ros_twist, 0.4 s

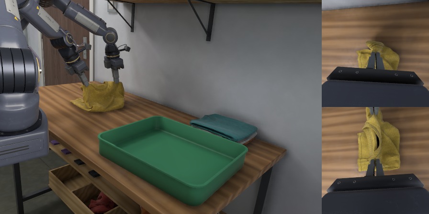R 434 161 116, 49 8 -87, 9 -99 -5, 4. L 602 167 115, 22 6 -97, -5 -100 -8, 3. Base. Camera -84 -912 392, 65 70 -30, 75 -66 8

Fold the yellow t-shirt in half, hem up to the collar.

right_twist: {linear: {x: 0.010, y: -0.103, z: 0.063}, angular: {x: 0.06, y: 0.01, z: 0.00}}
right_gripper: {position: 0.006}
left_twist: {linear: {x: 0.009, y: -0.099, z: 0.063}, angular: {x: 0.06, y: 0.01, z: 0.00}}
left_gripper: {position: 0.000}
cmd_vel: {linear: {x: 0.000, y: 0.000}, angular: {z: 0.000}}
